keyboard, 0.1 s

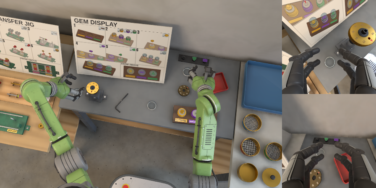R 267 1198 484, 6 61 79, 100 0 -8, 29, tips 18 -22 147, 18 23 147, -18 22 147, -18 -22 146. L -292 1230 425, 44 82 35, 63 0 -78, 49, tips 18 32 147, 18 -32 147, -18 -32 147, -18 32 147. Base. Camera 1301, 0 95 30, 100 0 0

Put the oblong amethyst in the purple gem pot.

R> d9 f2 w20
